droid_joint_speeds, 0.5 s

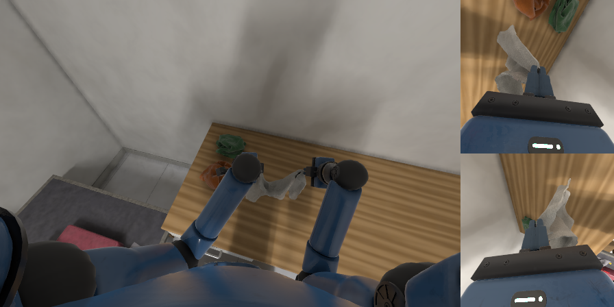R joints 14 -1 139 11 -107 -96, 461 -266 1161, 53 7 -85, -85 5 -53, 3. L joints -42 11 122 -15 -104 -58, 468 -54 1161, 53 -13 -84, 85 0 53, 4. Torso joints 841. Base. Head 3 54. Camera 103 3 1757, 58 3 -81, 5 -100 0

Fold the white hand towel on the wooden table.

[0.00, 0.00, 0.00, 0.00, 0.01, 0.01, 0.99, 0.00, 0.01, -0.01, -0.01, 0.00, -0.01, 0.97, 0.000, 0.000, 0.000, 0.000, 0.00, 0.00]
